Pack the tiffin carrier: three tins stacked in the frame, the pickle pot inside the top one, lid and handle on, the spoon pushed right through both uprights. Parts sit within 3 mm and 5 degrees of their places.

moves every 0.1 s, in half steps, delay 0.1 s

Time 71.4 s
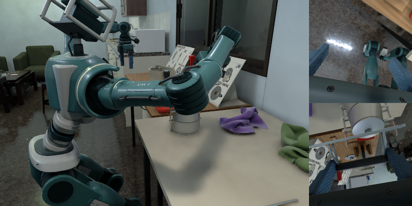C518 R546546478478571567405500468089e520536382 L458556587501600500553500415110e382504588

R493502510509500503500
R483504523518500507500
R476506530526500508500
R471506536530500510500
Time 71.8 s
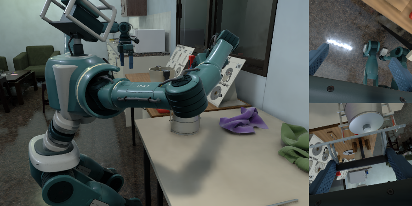C518 R543546481475564573405500468089e520537381 L458556587501600500553500415110e382504588

R468506538533500512500
R469504540534500511500
R472504537534500511500
R473506533531500511500
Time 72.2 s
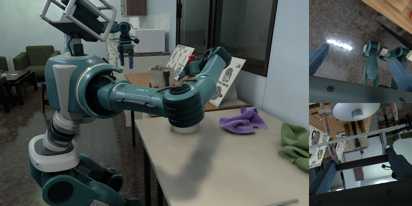C518 R537548490470541586405500467089e518542377 L458556587501600500553500415110e382504588

R482514521518500507500
R492522509509500503500
R497522503
R500516500
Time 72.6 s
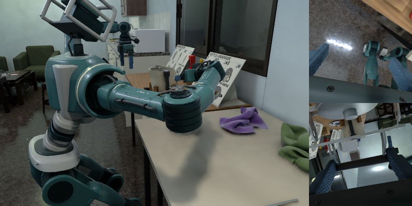C518 R533551494469529590406500467089e517545376 L458556587501600500553500415110e382504588

R499510499
R496508499
R493508499
R493508499
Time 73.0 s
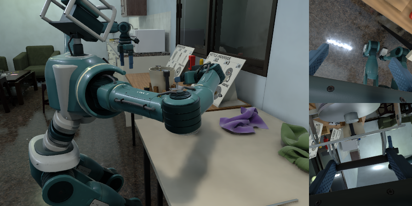C518 R533552494469528591405501468089e517545376 L458556587501600500553500415110e382504588

R493510499
R496502499
R497502497
R500504500
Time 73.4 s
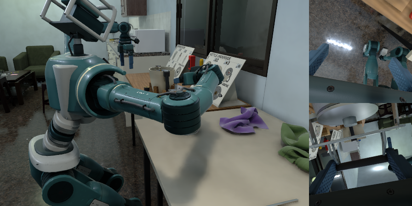C518 R532553494469528591405501468089e516546375 L458556587501600500553500415110e382504588

R501504501
R503504500
hold
hold
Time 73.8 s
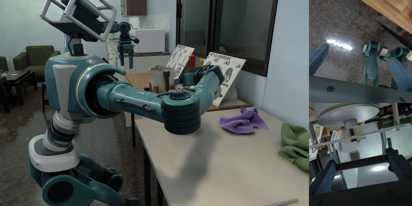C518 R533554494469529590406500467089e517546376 L458556587501600500553500415110e382504588

hold
R500506500
R500514500
R500516500
R500514500500500500514
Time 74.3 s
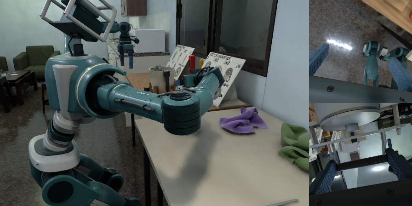C518 R533556494468529590406500467089e517546376 L458556587501600500553500415110e382504588

R500508500500500500513
R500504500
hold
hold
hold
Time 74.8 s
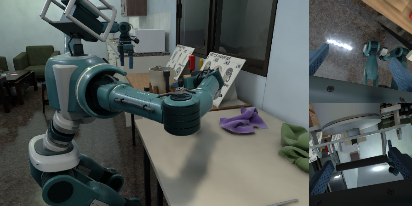C518 R533558494469529590406500467102e516547376 L458556587501600500553500415110e382504588

R500484500
R501472496499502501496
R508482469490510504500
R519500438480520509493
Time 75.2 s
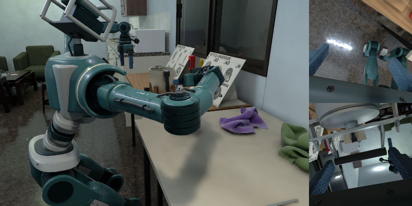C518 R533554493470530590405499469098e516546375 L458556587501600500553500415110e382504588

R523518416476528513500
R526532408472532514495
R528536404470532516500
R528536401469532517495
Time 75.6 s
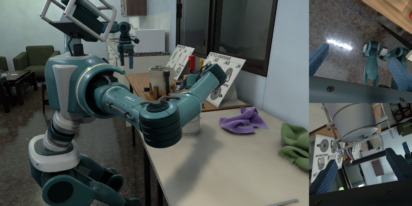C518 R539559474486545588401486492088e504548366 L458556587501600500553500415110e382504588

R526536399469532517500e447518474
R526536399469532514495e455516481
R526536399469532514500e457512483
R526536399470532516495e463508486
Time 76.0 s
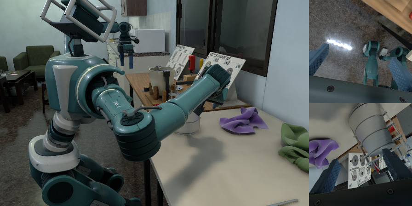C518 R545567451501564577405475521078e492552359 L458555587501600500553500415110e382504588

R526538399469532517500
R525536398468532516495
R525534398469530514500
R523536397470532516495
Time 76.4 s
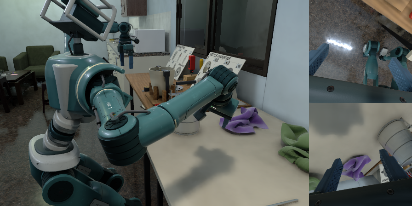C518 R551575429510580559418473550068e485553356 L458556587501600500553500415110e382503588

R523536397469532517500e491500497
R523534397468532516494
R523532397469532514500
R523532397470532516495
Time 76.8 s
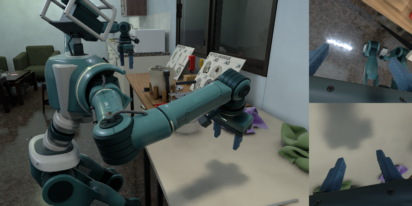C518 R556582405511592537437478574057e482552356 L458556587501600500553500415110e382503588

R520532397470532516500
R520532399469530514496e517494506
R519530404469528514500
R518526414473526513500
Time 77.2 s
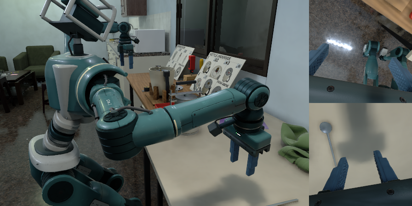C518 R560589383506599513459491591048e484549356 L458556587501600500553500415110e382504588

R512520436482520510500
R510512459487512507500
R506506483
R501502496497502500503
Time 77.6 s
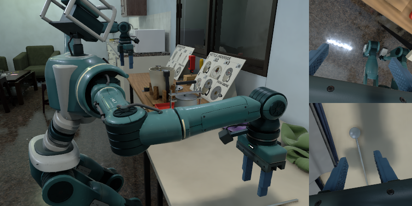C518 R563593370500600500472500596048e488548357 L458555587501600500553500415110e382504588

hold
R500500500500500500495
hold
hold
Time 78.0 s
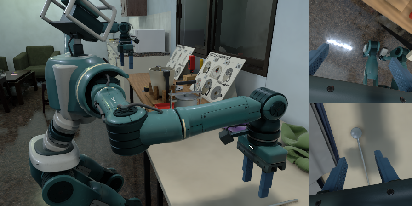C518 R563593370500600500473500596046e488548357 L458556587501600500553500415110e382504588

hold
R497516500500500500491
R493534496500500500478
R490546493
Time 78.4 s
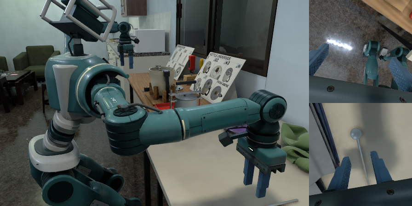C518 R562595370500600500473500596033e488548357 L458556587501600500553500415110e382504588

R490550496
R494548497
R497542497e497506497
R499536499
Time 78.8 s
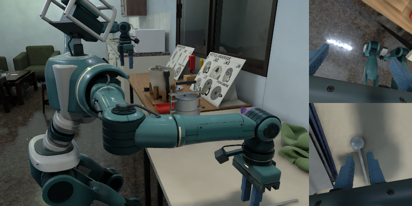C518 R561606369500600500472500596024e486547357 L458556587501600500553500415110e382504588

R500528500
R500516500
hold
R500506500500500500476
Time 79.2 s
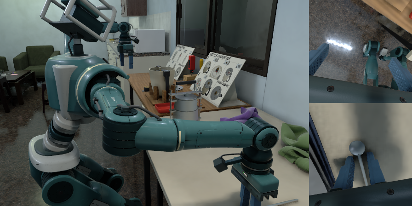C518 R561610369500600500472500596024e486548357 L458556587501600500553500415110e382504588

hold
hold
hold
hold
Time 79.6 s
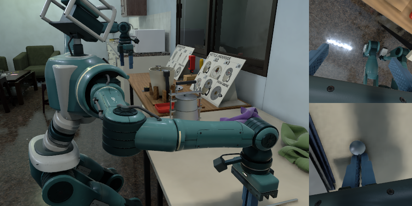C518 R561610369500600500472501596005e486548357 L458556587501600500553500415110e382504588

hold
R500498500
R499484499
R500458500
R501432504
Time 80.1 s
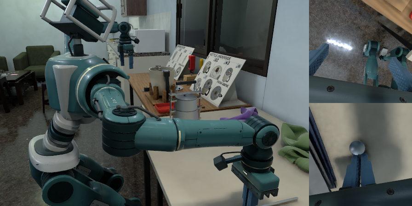C518 R560608369500600500472500596005e485548356 L458556587501600500553500415110e382504588

R502420516500498500500
R504416532500496500500e518502504
R507420549499494501500e530506510
R510424561499492501500
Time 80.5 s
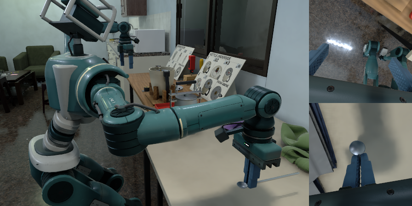C518 R561590374501600500471501596005e487548357 L458555587501600500553500415110e382504588

R509428565500492500500
R509430565500492500500
R507444552500492500500
R506468531
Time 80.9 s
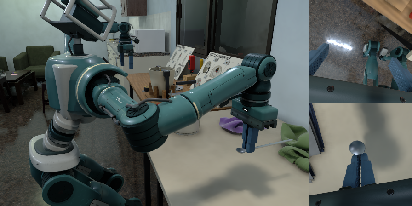C518 R563574388501600499465501594005e496548361 L458556587501600500553500415110e382503588

R503486514501498501500
R501490510
R500490511
R500490511
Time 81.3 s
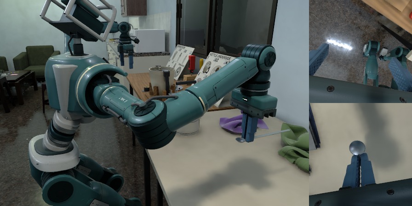C518 R563571391500600500463500593005e500547363 L458556587501600500553500415110e382503588

R501488510500498500500
R503486508e504488504 Le500500500
R503486508e501486504
R503488511500498500500e503484503 Le501498499
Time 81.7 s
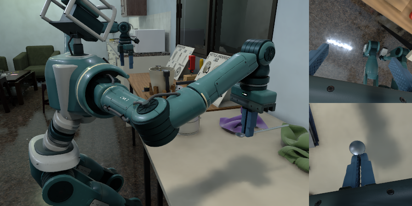C518 R564568393500600500462500593005e501546364 L458555587501600500553500415110e382503588

R502486513e501486504
R502486513e504486504 Le501498499
R502486513500498500500e506486506
R503486514500498500500e506486506 Le499504501
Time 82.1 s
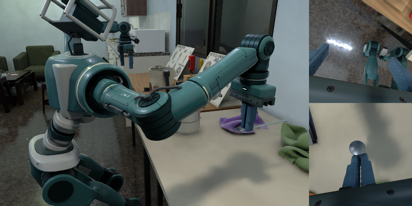C518 R564566396500600500462500592005e502543365 L458556587501600500553500415110e382503588

R504484516e503480506
R502482516500498500500e499466504
R503482514
R503484514501498499500
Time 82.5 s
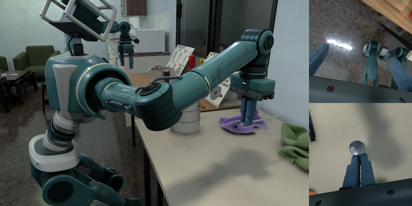C518 R564563398500600500461500592005e503538366 L458556587501600500553500415110e382503588

R503486514501498499500
R503486514500498500500e497460509
R502486513500498500500e494460509
R502486513e499466510
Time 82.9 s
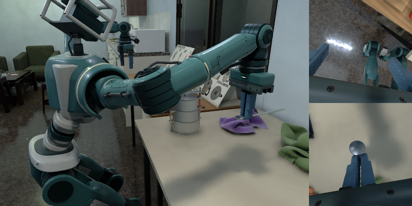C518 R565560401500600501459499591005e502530367 L458555587501600500553500415110e382503588

R503478520500498500500e497458514
R506458537500494500500e502434530
R505452544500494500500
R505462535501496499500
